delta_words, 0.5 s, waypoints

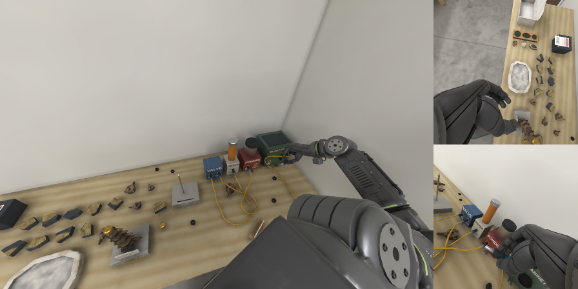R 310 492 424, -21 98 2, -52 -13 85, 9, tips 12 28 104, 21 49 106, 5 49 105, -8 36 47, -19 36 43. L -480 344 -41, 19 57 80, 44 -78 45, 30, tips 12 -18 104, 20 -60 105, 5 -61 105, -8 -34 55, -18 -33 50. Base. Head -36 43. Camera 1577, 0 68 73, 100 0 0

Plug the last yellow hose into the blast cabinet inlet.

R right 58 down 21 away 41 tipnear 8 cw 31 tipleft 1 close 9t502514495i498492497m500494497r500500500l500500500 L right 0 open 1t500501500m500500500r500500500l500500499 B500500500
